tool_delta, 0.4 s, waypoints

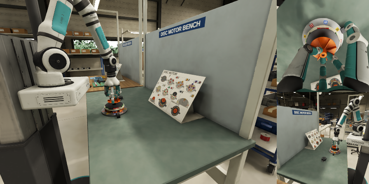R -180 285 837, 3 100 -1, 90 -2 44, 15, tips 0 -14 144, 89 -29 145, 9 13 145, -9 13 145, -89 -29 145. Base. Camera 389, 0 28 96, 100 1 0

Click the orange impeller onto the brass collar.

R500500497501500500486t500528479i501500500m484478482r516477481l500500500 B500500500
